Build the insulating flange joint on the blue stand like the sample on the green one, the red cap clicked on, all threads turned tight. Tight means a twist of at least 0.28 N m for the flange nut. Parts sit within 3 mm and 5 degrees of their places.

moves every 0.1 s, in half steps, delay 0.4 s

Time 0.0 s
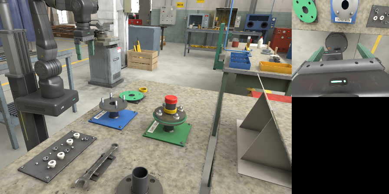C523 R425553498500600500476500403110e351475549

hold
B502497499
B507489496
B514479491
B521469487
B526460484
B530453482
B533450480
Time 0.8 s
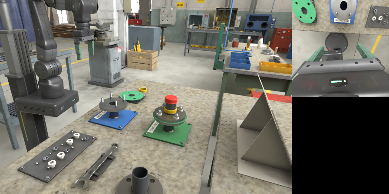C523 R426553492500600500474500403110e352475544

R500500498 B534448479
B534448479
B532450480
B529455482
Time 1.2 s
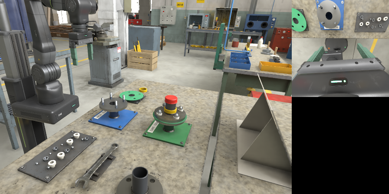C523 R430553464500600500469500405110e359475520

B524462485
B519471488
B513481492
B507491496
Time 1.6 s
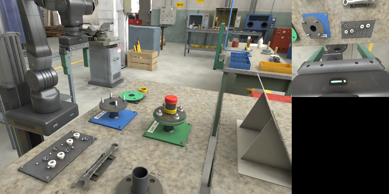C523 R433553433500600500463500407110e366475494

hold
hold
hold
hold
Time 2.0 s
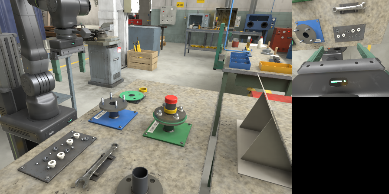C523 R433553420500600500461500408110e368475483

R507510523500500500466
R518520551
R528530576
R531538589
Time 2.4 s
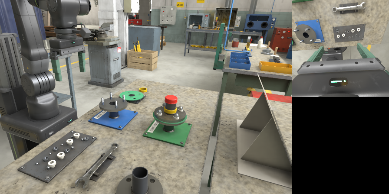C523 R433553420500600500461500408110e368475483

R532542595
R534542597
R534542597
R534542597
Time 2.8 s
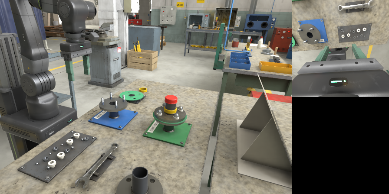C523 R438560435500600500461500408076e365475484

R534542597
R533542599
R533540599
R534538597
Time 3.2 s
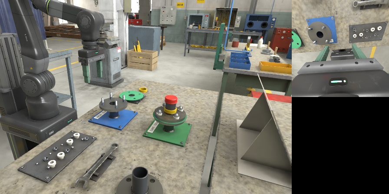C523 R446569456500600499461499408076e366475484

R536538596
R535540599
R535540599
R536542596
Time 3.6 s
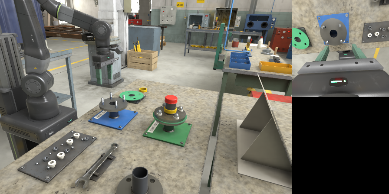C523 R454578478499600499461499408076e373475485

R536544594
R536546594
R535550592
R535554589
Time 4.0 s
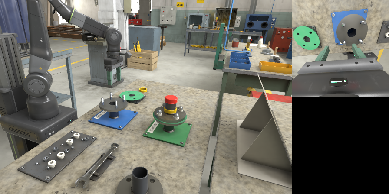C523 R462587499500600499461499408076e386477491

R532560585
R528564578
R521564557
R513558532
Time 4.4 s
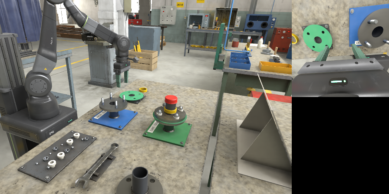C523 R470598520500600499461499408076e400482502

R507542513
R500526502
R498516498
R500508498
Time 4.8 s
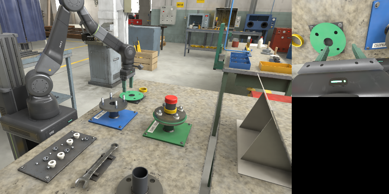C523 R475612533500600499461499408076e411489512

hold
hold
hold
hold
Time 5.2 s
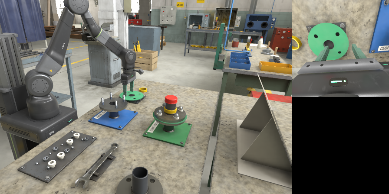C523 R475617533500600500461500408076e414491514

hold
R496498499
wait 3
R498516498
R495532497500498500500
R495534497
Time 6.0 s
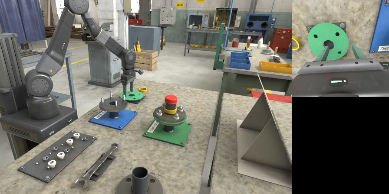C523 R475617533500600500461500408076e414491514

R496524499
R498514498
R498506498
hold
hold
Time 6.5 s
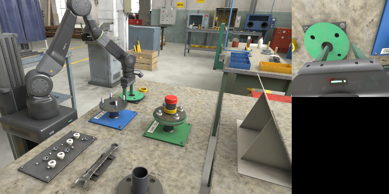C523 R474623533500600500462500408076e417494516

R500498500500500500460
R500498500500500500460
R498498498500500500460
hold
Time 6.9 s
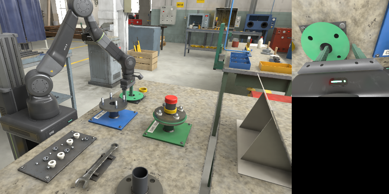C523 R474624533500600500462500408076e418494517

R498498498502500500460
R500498498502500498490
R500498498500500498490
R498498500500500500490
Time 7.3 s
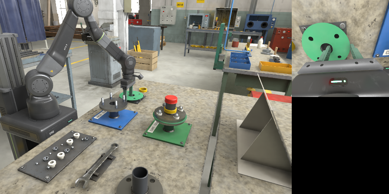C523 R474624533500600500462500408063e418494517

hold
hold
hold
hold
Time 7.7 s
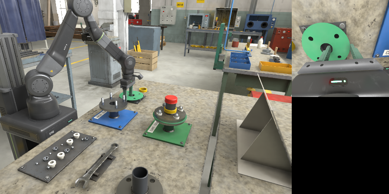C523 R474624533500600500462500408063e418494517

hold
R497472497
R495446489
R490426465
R483420442
R479422425
R475430416
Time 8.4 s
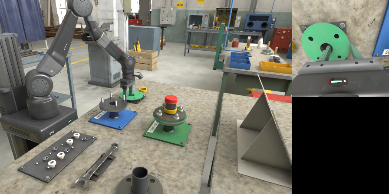C523 R474620533500600500462500408063e414491514

R474438412
R475442409
R475444407
R472448404
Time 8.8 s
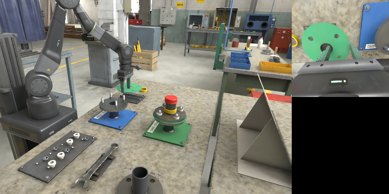C523 R470604519500600501462501408063e401482501

R472454402
R473464399
R471484398
R471504400
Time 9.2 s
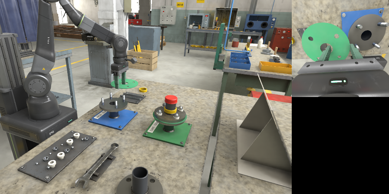C523 R464591499500600501462501408063e388478491

R476528419
R484544446
R492542473
R496530491
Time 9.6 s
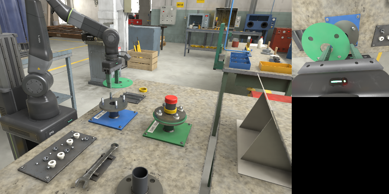C523 R458585478500600501462501408063e381476485

R498518498
R500510500
R500504500
hold
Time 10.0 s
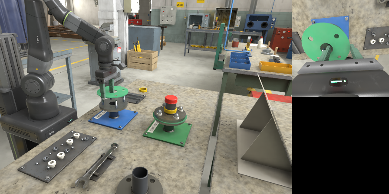C523 R455593468500600500462500408063e385477484

hold
hold
hold
R500500502
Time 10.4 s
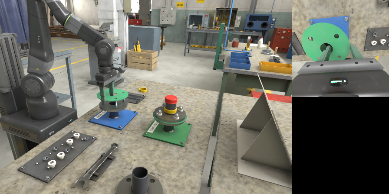C523 R455596467500600500462500408063e386477484

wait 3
R498512502
R500526502500502500500
R500530500
R498530500
R498530500
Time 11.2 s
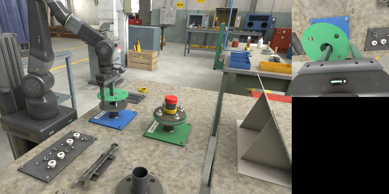C523 R455596468500600500462500408063e387477484

R500528500
R500524500
R498516500
R498508500
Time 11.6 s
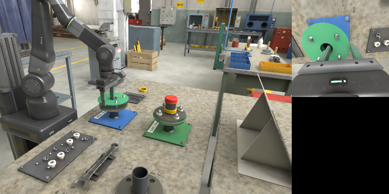C523 R455603468500600500461500408063e393478484

hold
hold
R500500500500500500500
hold
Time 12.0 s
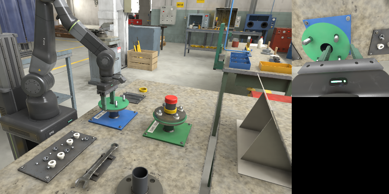C523 R455607468500600500461500408063e396479484

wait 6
R500500500500500500511
hold
hold
hold
hold
hold
R498494498
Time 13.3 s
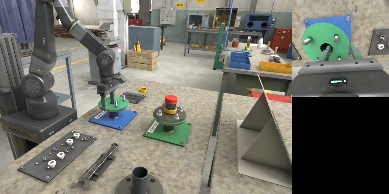C523 R456607468500600500461500408072e396479484

R498472498
R500450492
R512434471
R527430447
R538442426
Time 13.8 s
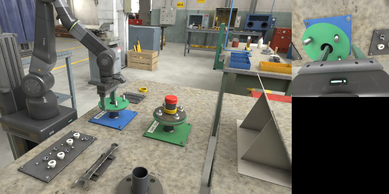C523 R456606468500600500461500408074e394479484

R544458412498500500494
R546470405
R546478403
R545484401500500500500
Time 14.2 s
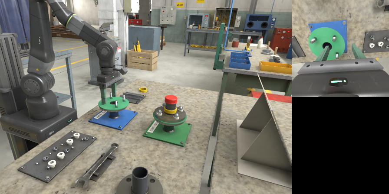C523 R460592460500600501461501408074e390478481

R545488400
R543492400
R541496400
R539498399
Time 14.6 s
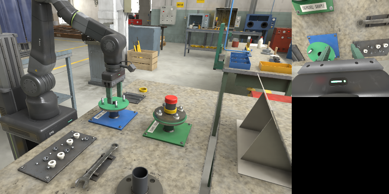C523 R470586439500600500461500408068e400481474

R539500399
R537502399
R534506398
R534508398
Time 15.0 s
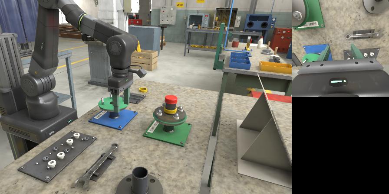C523 R479585416500600501461501408068e412488462

R534512398
R532516398
R531524403
R527536412
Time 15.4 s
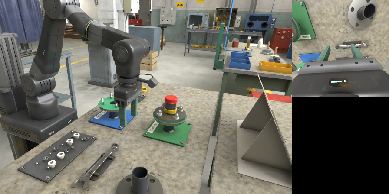C523 R488586393500600501461501408068e423498449

R520548426
R512548454
R506542480
R502528498
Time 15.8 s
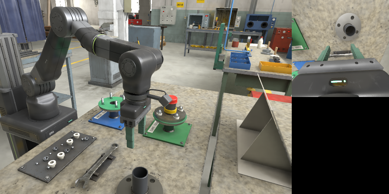C523 R495591370500600501461501408068e433515434

R498518502
R498508502
hold
hold
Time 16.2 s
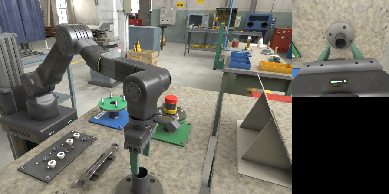C523 R497601361500600501461500408068e437523429

R499498504
hold
R498504502
R498522500
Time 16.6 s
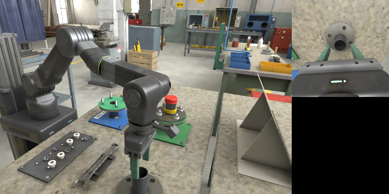C523 R497603361500600500461500408068e437523429

R496542501
R497552503
R498550502
R498538502
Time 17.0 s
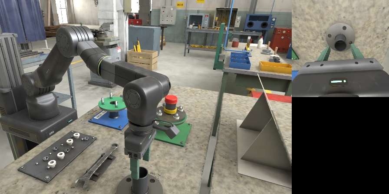C523 R497605361500600500461500408068e437524428

R498522502
R498510502
hold
hold
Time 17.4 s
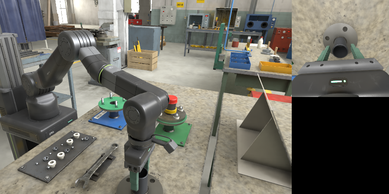C523 R497616361500600500461500408068e439527427

R498498502500500500460
R498498502500500500460
R498498502500500500460
hold
R498498502500500500460
R498498500500500500490
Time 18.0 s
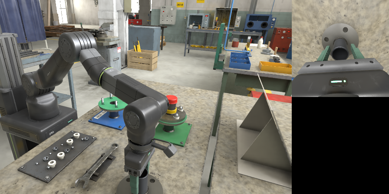C523 R497617361500600500461500408068e439528427

R498498502500500500490
R498498502500500500490
hold
hold
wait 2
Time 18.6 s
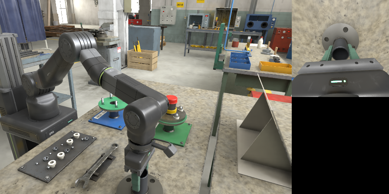C523 R497618361500600500461500408048e439528427

hold
hold
R498496502
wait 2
R499474504
R496450511
R489422531498502498500
R478400558498506498500
R471406580500506500500
R469424589500508500500
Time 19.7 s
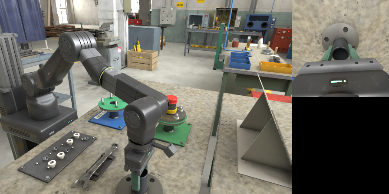C523 R497615362499600501461501408048e438526428

R468440593500508500500
R466442596500510500500
R465444598500510500500
R467446598500510500500
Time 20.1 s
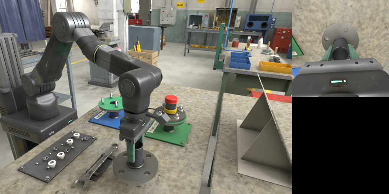C523 R491598378500600500456500410048e430508440

R467448598500510500500
R467450600500510500500
R467450600500512500500
R467450600500512500500
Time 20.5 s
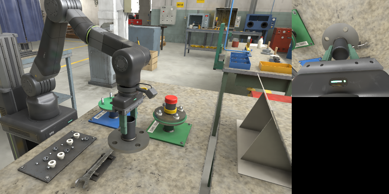C523 R484588399500600500449500414048e419493454

R467452600500510500500
R468456602500510500500
R468458602502510500500
R468460604502510500500
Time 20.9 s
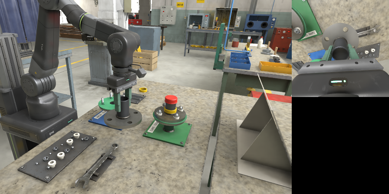C523 R477580421500600500442500419048e406484468

R468466604500510500500
R466472604500508500500
R467480606500506500500
R466490604500506500500
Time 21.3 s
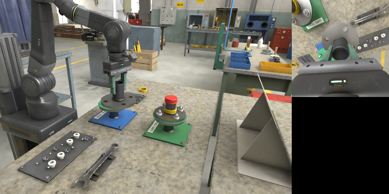C523 R470573443500600500436500424048e392478478

R469506597
R474522582
R483532553
R494532526
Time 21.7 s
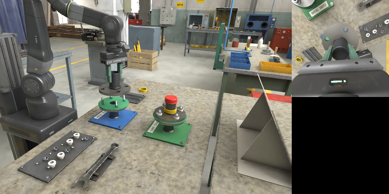C523 R463571466500600499431499427048e380476484

R498522509500502500500
R498510500
R498500498
R500496500
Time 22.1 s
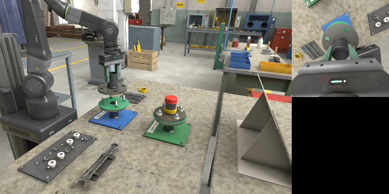C523 R460579479500600500431500428048e379476485

hold
hold
hold
hold
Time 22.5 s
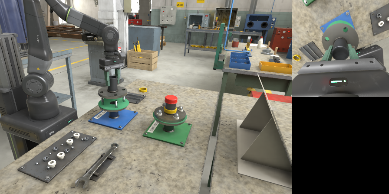C523 R460582479500600500430500428048e380476486

hold
R496488499
R495490497
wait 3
R498502498500498500500
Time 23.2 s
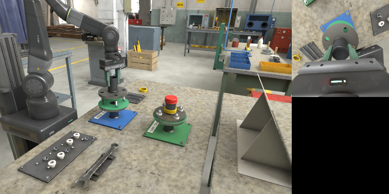C523 R460582479500600500430500428048e380476486

R499518496500496500500
R499526496
R498524498
R496522499
R496518501
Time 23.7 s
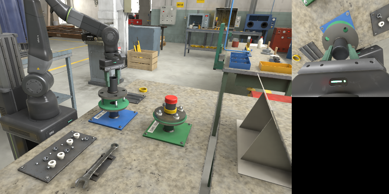C523 R460584479500600500431500427048e382476486

R498508500
R498498500
hold
hold
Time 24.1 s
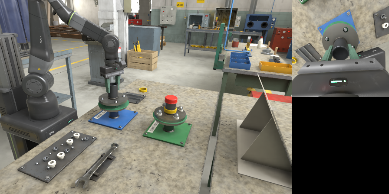C523 R460592478500600500432500427048e387477486

hold
R498490498
R498492498
R498494498
